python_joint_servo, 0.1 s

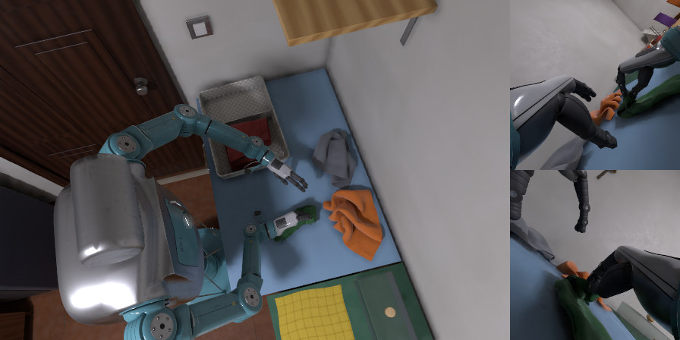R joints 45 7 -98 63 -51 -77 121, 552 -31 846, 80 -4 -59, 59 -3 80, 0, tips 14 38 125, 19 52 126, 4 52 126. L joints 47 38 -73 75 -6 18 58, 549 94 887, 38 -52 -77, -44 63 -64, 90, tips 15 6 124, 21 -99 126, 4 -99 125. Torso joints 369. Base. Camera 358 -256 2044, 5 37 -93, 95 -32 -7
right.servo_j([0.788, 0.122, -1.714, 1.102, -0.898, -1.349, 2.116])
right.gripper.move(0.000)
right.move_thumb(0.014, 0.038, 0.125)
right.move_index(0.019, 0.052, 0.126)
right.move_middle(0.004, 0.052, 0.126)
left.servo_j([0.825, 0.664, -1.269, 1.312, -0.112, 0.318, 1.017])
left.gripper.move(0.090)
left.move_thumb(0.015, 0.006, 0.124)
left.move_index(0.021, -0.099, 0.126)
left.move_middle(0.004, -0.099, 0.125)
torso.move(0.369)
base.move(0.000, 0.000, 0.000)

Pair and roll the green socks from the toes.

right.servo_j([0.777, 0.145, -1.727, 1.134, -0.913, -1.342, 2.121])
right.move_thumb(0.018, 0.066, 0.113)
right.move_index(0.019, 0.034, 0.117)
right.move_middle(0.005, 0.043, 0.121)
left.move_index(0.021, -0.100, 0.125)
